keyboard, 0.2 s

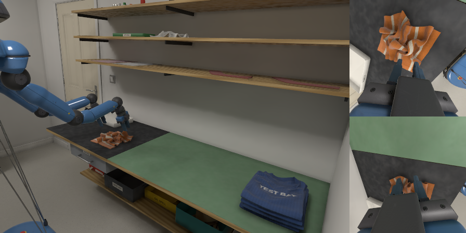R -331 590 1573, 21 93 29, -34 35 -87, 32. L -529 590 1649, 21 93 29, -33 35 -88, 31. Base. Camera 758, 1 30 96, 100 -4 0

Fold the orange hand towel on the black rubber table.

R> a19 f6 s1 k2 e2 j2 z3 L> a14 f6 w4 k2 e1 j2 z2
